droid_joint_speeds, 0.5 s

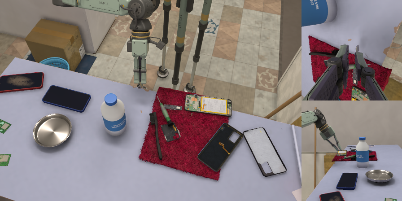R joints 31 105 -65 131 90 -84 159, 577 280 112, 41 33 -85, -71 -48 -52, 10. Torso joints 547. Camera 1045 717 886, -44 -36 -82, -64 76 1

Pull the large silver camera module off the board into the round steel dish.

[0.33, -0.06, 0.03, 0.01, -0.09, -0.04, -0.33, 0.91, -0.001]
